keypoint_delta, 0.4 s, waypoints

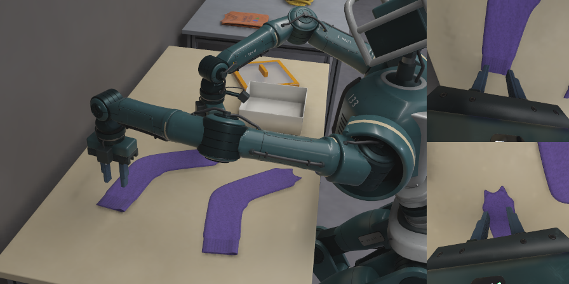R 15 748 1165, 1 100 0, 21 0 -98, 36. L -221 749 966, 0 100 0, 93 0 -37, 36. Base. Camera 818, 1 55 84, 100 -3 0

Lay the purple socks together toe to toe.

R493556503 L497551500 B500500500
